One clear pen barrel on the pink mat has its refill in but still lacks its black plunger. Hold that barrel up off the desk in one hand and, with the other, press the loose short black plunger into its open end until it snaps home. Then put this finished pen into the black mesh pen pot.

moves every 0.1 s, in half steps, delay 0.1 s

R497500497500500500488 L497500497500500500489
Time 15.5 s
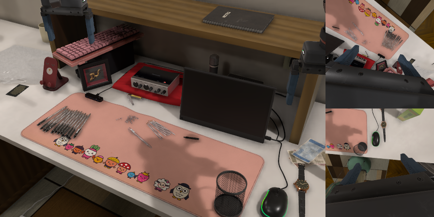C536 R578601392500600500598500480110e586577269 L433600472500600500402500520110e312564437

R492500503500504500500 L503502497500504500500
R484502515500508500479 L510504498500508500478
R470512535500518500500 L518514497500516500500
R456526554500528500488 L527524497500528500489
R450536565501534498500 L531534498501534498500
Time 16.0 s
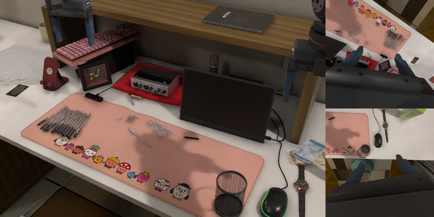C536 R574603398500600500595500470077e585571273 L436602472499600500404500529078e315565439

R447546568501536498488 L532540496501536498488
R446554567502538501500 L529544493500536500500e536526520
R448558566502540501489 L529544493500536500489e534526519
R450560565502540501500 L526544494500536500500e531530519
R452560562503538500488 L525546495500536500489e530532518
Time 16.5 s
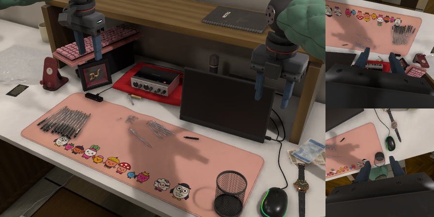C536 R559619418500600499577500436052e577552294 L446614471500600500422500562054e323574444

R451564561503538500500 L525546495501538498500e530534518
R452564559502538501488 L522546495500536500489e530536518
R453566558500538500500 L522546495500536500500e530534518
R456566557501538498489 L522548495500536500489e528534516
R455568559503538500500e472490600 L522548495501536498500e528536516
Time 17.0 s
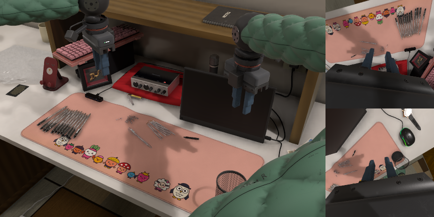C536 R547637436501600499549499413017e568543317 L453627471499600500449500586021e329582448

R455570556502538501500e493522594 L521548497500536497500e527536515
R456572554502538501500e507544593 L522548495500538500500
R459574554503538500500e507550593 L522548495500538500500
R461574551503538500500e506554589 L522548495500536500500
R459576551502538501500e496548591 L518548497501536498500
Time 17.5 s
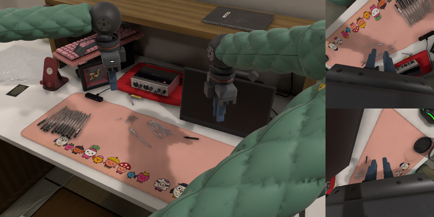C536 R535657451500600500515500401017e568552339 L460640470500600500482500598021e335590451

R460578550502538501500e493552591 L518550497500536500500
R461580548501538498500e483544591 L520548496500536500500
R468582544501536498500e478540587 L521550494500538500500
R472580536503530500500e492556574 L517548496501538498500
R479568524502520501500e500556558 L517550496501536498500
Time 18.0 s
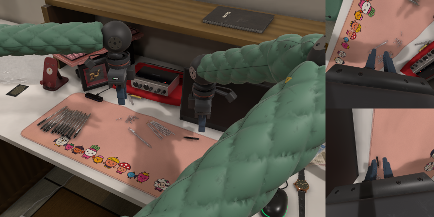C536 R526679464500600500482500402017e565563359 L465654470500600500517500599021e340599454

R488550511502510501500e496536541 L520552496500536500500
R493524505e492518528 L517548496500536500500
Re496512517 L514550496500536500500
R498500499500500500500 L514550499501536498500
L515552497501536498500
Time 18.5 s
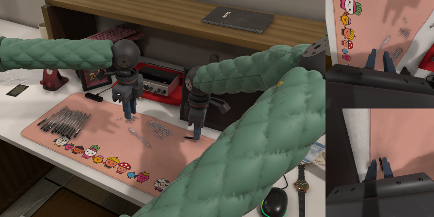C536 R525686466500600500477500403017e565567364 L471668469500600500550500587021e345607455

L514550496500536500500
R498498499 L513550498500536500500
L510550498500534500500
L507548498500528500500e517530502
L504540498501518498500e510524501
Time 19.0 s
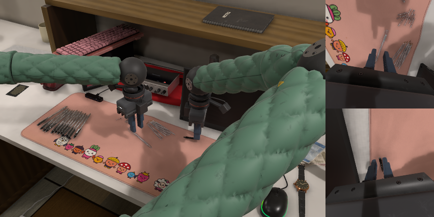C536 R525686466500600500477500403017e565567364 L474682469500600500575500566021e349616456

L501526498501508498500e507520501
L500514497e507516501
Le510510501
L498502499500500500500
hold
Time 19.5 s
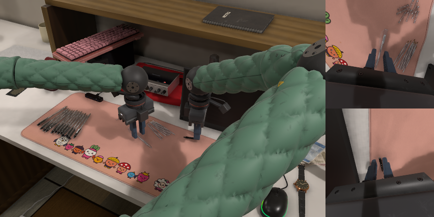C536 R525686466500600500477500403017e565567364 L475686469500600500578500563021e350618456

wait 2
R497500497
R495500496 L497500497
hold
L497500497
hold
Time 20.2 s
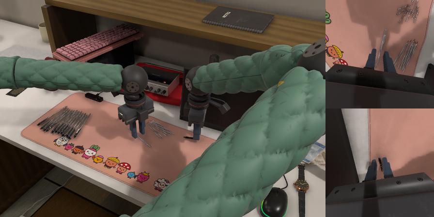C536 R524686466500600500477500403017e565567364 L475686469500600500578500563021e350618456

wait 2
R501504498 L498506499
R504508498 L500510500
R504510498 L500510500
R504508498501502498500 L500510500
R505508497 L498510499
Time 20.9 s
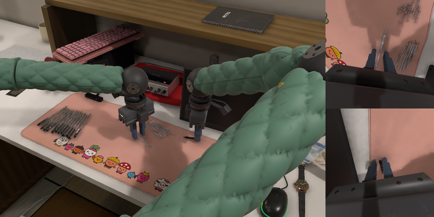C536 R526688465500600500477500403017e565567364 L475688469500600500578500563021e350619456

R504508495 L498510499
R503510497 L498508499
R503510497 L500510497
R504510495 L497510497
R498500499 L498500499
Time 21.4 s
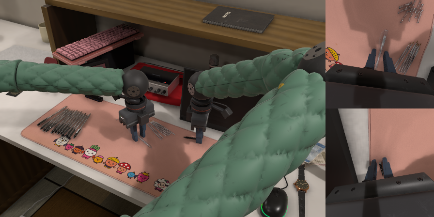C536 R527690465500600500476500403017e566568364 L475690469500600500578500563021e350621456

hold
hold
L497500497
hold
hold
R498500499500500500483 L498500499500500500479
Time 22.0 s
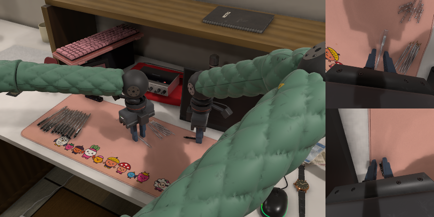C536 R527690465500600500476500403017e566568364 L475690469500600500578500563021e350621456

hold
hold
hold
hold
R497496497 L498496499
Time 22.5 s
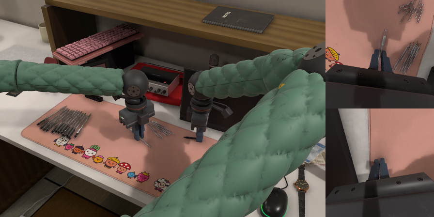C536 R527690465500600500476500403005e566568364 L475690469500600500578500563008e350621456

R498490499501498498500 L498492499500502500500
R497484500503494500500 L500484497501506498500
R497478503507490501500 L503478497502512494500
R498474506514484502500 L505476497504520493500
R497474510519478503500 L508476494503528490500
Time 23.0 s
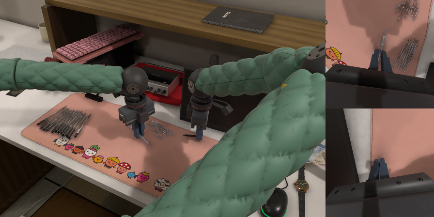C536 R527686466500600503481503402005e567567362 L476686469502600501581498559008e349620456

R497476513520474501500 L511476493505532488500
R494476513521474503500 L512478495506534487500e494502500
R494476513521474503500 L512478495506534487500
R495476515521472503500 L515478492506534487500
R493478515521472503500 L516482490506534487500
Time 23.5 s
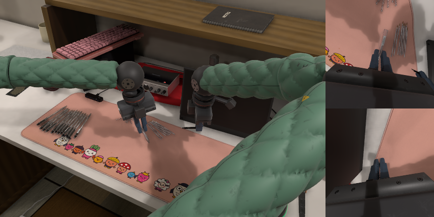C536 R526679470494597523506523403005e574570351 L479679467514599504594485529008e346619456

R493478515521472503500 L519482490506534487500
R493476515521474503500 L519482490505534488500
R493476518523474504500 L519482490505534488500e500510500
R493478518523472504500 L518482489505532485500
R491476516521472503500 L519482487505532485500
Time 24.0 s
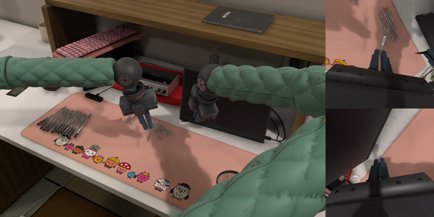C536 R524673474484591538527541413005e579575345 L485674465525597502597475500008e345621456

R490476515521474503500 L519484487505534488500
R489478516521474503500 L519486487506534487500
R490478515521474503500 L520486488506532487500
R489476516523472504500e511530499 L520484488506534487500e511516499
R487478515523472504500e507522504 L520486486506534487500
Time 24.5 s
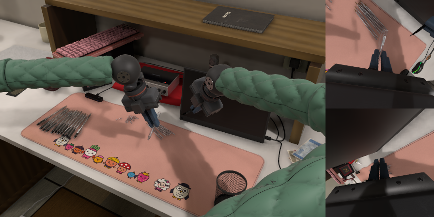C536 R522667479471582550546558433005e585584340 L491670462537593497588464468008e344625457

R485476514521472503500e505520507 L520488486506534487500
R482478511521472503500e505524507 L519488487505532488500
R481480510521474503500e506528508 L518488489503528490500
R479482503519478503500e505524507 L512492489504522493500
R480488496514482502500e502516507 L508494491502514494500
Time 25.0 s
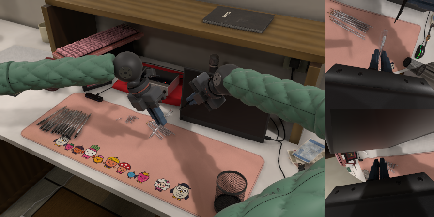C536 R518660483453568556559571463005e587590338 L497666459545588488568457440008e347629456

R482494493510490501500e500508506
R488498492504496501500e498500509
hold
hold
hold
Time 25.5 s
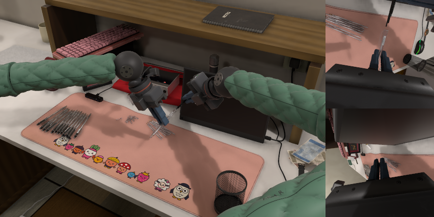C536 R515659482448565556561574471005e587589337 L498665458546588487564456437008e347630456

R498498496501502498500 L498500499
R499498492501508498500
R499498489502510501500
R496500489502508501500
R495502490
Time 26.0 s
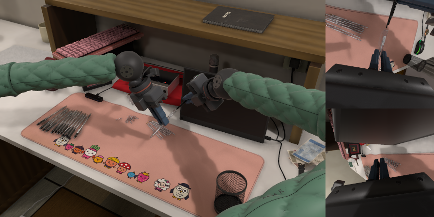C536 R516659481451564560559574468005e587586335 L498665458546588487565456437008e347630456

R490502494
R489502498
R491500498
R494500495
R494500492
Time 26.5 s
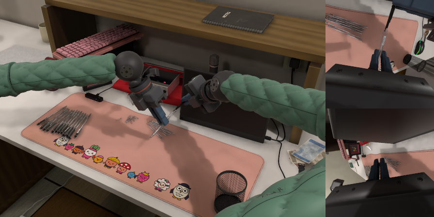C536 R514659480452564560559574468005e587585335 L498666458546588487565456438008e347630457

R492502491
R489502491501500498500
R489502491501498498500
R489502491
R489504491500498500500
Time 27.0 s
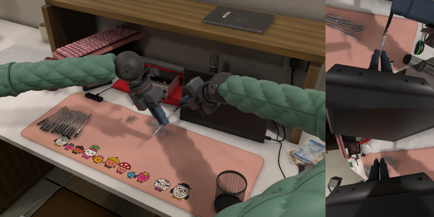C536 R512660478452564560559574469005e587584334 L498666458546588487565456437008e347630456

R489502491
R489502491500498500500
R497500500500500500500
hold
L500500500
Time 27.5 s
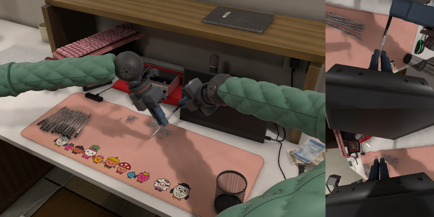C536 R512660477451564560560574470005e587584334 L497666458546588486565456437008e347630456

hold
hold
hold
R497500500497500500500
R497502503496498502500
R496502502497496503500
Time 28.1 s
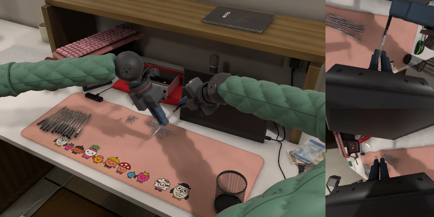C536 R512660477451565559560574469005e587585335 L497666458546588487565456438008e347630456

R494502495499498502500
R492502491500498500500
R489502491
R491502492501498498500
hold
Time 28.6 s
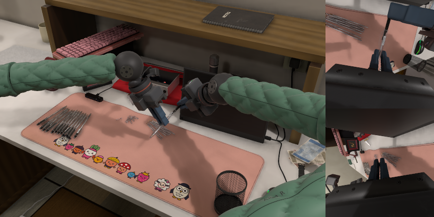C536 R510661476449565557560574470005e587587335 L497666458546588487565456437008e347630456

hold
hold
R494502495498498499500
R489502488
R488502487500498500500
R488502487 L497500497
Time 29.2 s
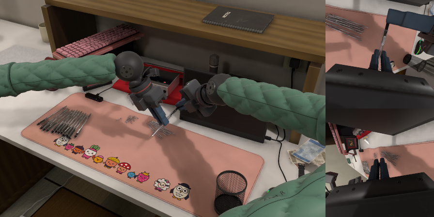C536 R509661474448565556561574470005e588587334 L498666458546588487565456437008e347630456

R488504487
R488504487
R489502488
R488502487
R485504484
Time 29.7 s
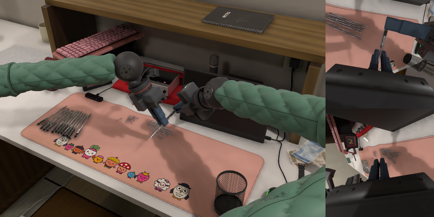C536 R507662472449565556561574471005e587585333 L497666457546588486565456437008e346630456

R483504483
R482504482
R482504482
R482504484
hold
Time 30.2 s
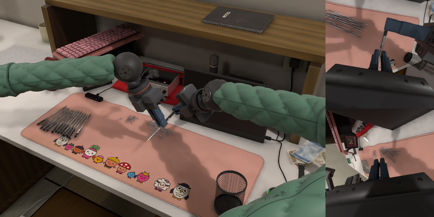C536 R506662471449565557561574470005e587584332 L496666456545588486564457437008e346630457

R490502494
R496500502
R503498508
R507498511
R505498507
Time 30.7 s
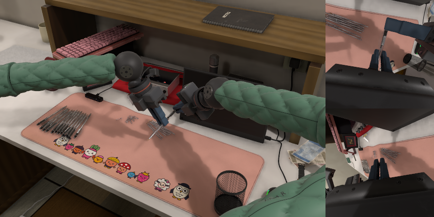C536 R508662473448565556561574471005e588586333 L497666458546588486565456438008e347630456

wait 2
R498498499
R497500497 L497500497500500500518
hold
R497500497
hold
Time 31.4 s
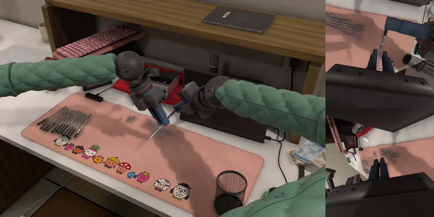C536 R508662473448565555561574471005e588587333 L498666458546588486565456438026e347630456

L496498499
L492486501
R497498497 L482472503
R498490493504496498500 L471450507
R502482486510492495500e502514501 L464436508e479470500
